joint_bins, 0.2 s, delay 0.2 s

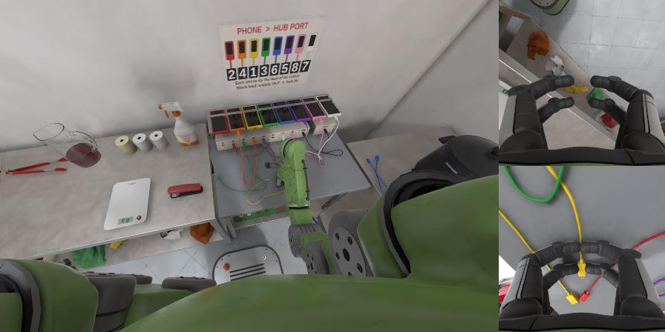R joints 8 -4 16 100 120 148 132, 432 -244 -3, 0 0 -100, 94 -34 0, 0, tips 19 -7 131, 18 5 130, -18 12 130, -18 -12 130. L joints 75 -32 87 55 124 143 3, 175 555 103, 0 0 -100, -71 71 0, 21, tips 18 18 131, 18 -18 130, -18 -19 130, -18 19 131. Torso joints 703. Base. Camera 98 -13 735, 52 -11 -85, -20 -98 0

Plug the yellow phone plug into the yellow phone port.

129 124 153 116 106 153 85 0 128 128 128 128 128 128 128 128 128 128 128 128 128 128 128 128 128 128 128 41 128 128 128 128 128 128 128 128 128 128 128 128 128 128 128 128
